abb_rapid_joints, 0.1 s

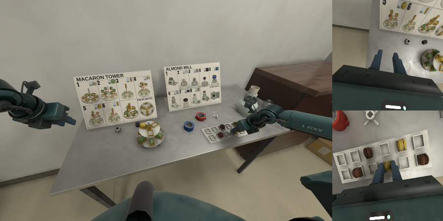R joints 69 85 -90 103 -104 47 17, 449 -460 31, 40 3 -92, 9 -100 1, 20. L joints 56 67 -42 119 -114 89 43, 477 317 194, 47 -1 -88, 0 -100 1, 30. Torso joints 346. Base. Camera 114 -14 504, 76 -13 -63, -17 -99 0
T_ROB_R: MoveAbsJ [69.3,85.4,-90.0,102.6,-104.0,47.4,17.0], vmax, fine, tool0;
T_ROB_R: g_MoveTo 19.9;
T_ROB_L: MoveAbsJ [56.0,66.8,-42.4,119.2,-113.5,89.4,43.0], vmax, fine, tool0;
T_ROB_L: g_MoveTo 29.7;
Set_torso [345.8];
Set_base [0.0,0.0,0.0];

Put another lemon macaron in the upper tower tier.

T_ROB_R: MoveAbsJ [69.6,85.6,-89.7,102.9,-103.7,48.1,16.8], vmax, fine, tool0;
T_ROB_R: g_MoveTo 19.0;
